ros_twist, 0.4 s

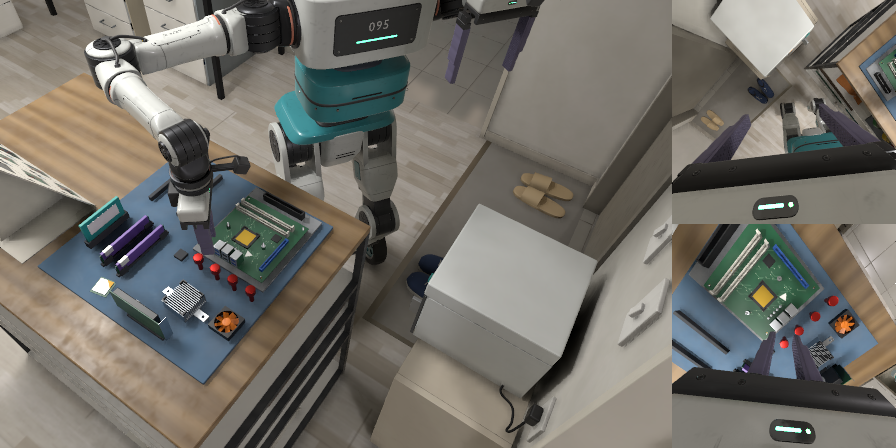R 408 -465 99, 0 1 -100, 96 -29 0, 32. L 346 136 327, 0 0 -100, 0 -100 0, 128. Base. Camera 1029 -497 903, -56 28 -78, 38 92 6

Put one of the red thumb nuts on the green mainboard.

right_twist: {linear: {x: -0.006, y: -0.052, z: -0.013}, angular: {x: -0.01, y: -0.01, z: 1.10}}
right_gripper: {position: 0.032}
left_twist: {linear: {x: 0.000, y: 0.000, z: 0.000}, angular: {x: 0.00, y: 0.00, z: 0.00}}
left_gripper: {position: 0.128}
cmd_vel: {linear: {x: 0.000, y: 0.000}, angular: {z: 0.000}}
